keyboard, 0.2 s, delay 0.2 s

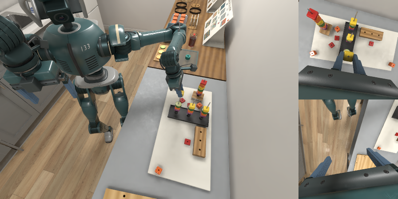R -306 367 275, 0 100 0, 98 0 18, 110. L 152 578 456, 36 93 -10, -28 0 -96, 28. Base. Camera 1659, -1 81 58, 100 1 0

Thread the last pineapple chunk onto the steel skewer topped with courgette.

L> f11 x3
